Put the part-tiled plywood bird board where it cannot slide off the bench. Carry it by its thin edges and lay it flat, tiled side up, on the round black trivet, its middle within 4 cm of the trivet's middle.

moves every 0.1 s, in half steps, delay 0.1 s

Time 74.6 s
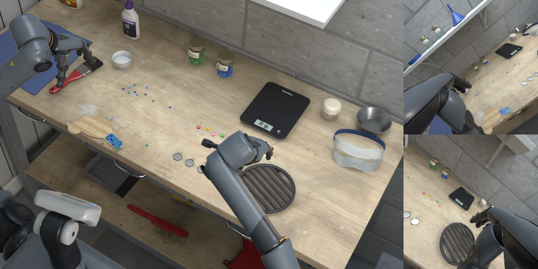C550 R540812485500600500554500584096t517487622i529606624m506607625r482607621e560805388 L423770531500600500447500415096t517513622i529394623m506393625r482393621e350781477

hold
Lm500502500
Lm500519499r501511501
Lm500544486r504542495
Li500501500m500555464r505563468
Lm500542457r504552450
Lm500519469r501525456
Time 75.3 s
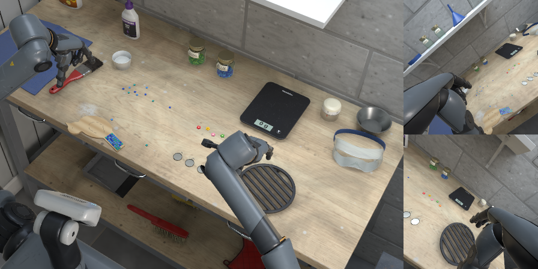C550 R540812485500600500554500584096t517487622i529606624m506607625r482607621e560805388 L423770531500600500447500415076t517513622i529395624m506446601r487448604e350781477

hold
Lm500502493r500501493
Li500501501m500500495r500499495
R508498489 L503516505500502500500t500494502i499511502
R523496474 L508540512500504500500t500489502i499517500
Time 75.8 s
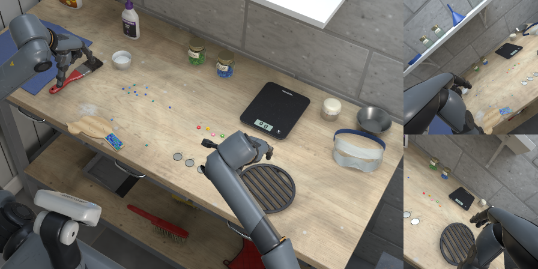C550 R541812484500600500554500584096t517487622i529606624m506607625r482607621e561805387 L423771532500600500446500416068t517512622i529398625m506456575r487460567e350782477

R541496455 L515570519500506500500t500488502
R557494438 L521598526500508500500t500489499i499510492
R565492429 L525612531500510500500t500490494
R567490427 L524618533500510500500t500490490i500503493
R567490427 L524618533500510498500t500495493i500502495
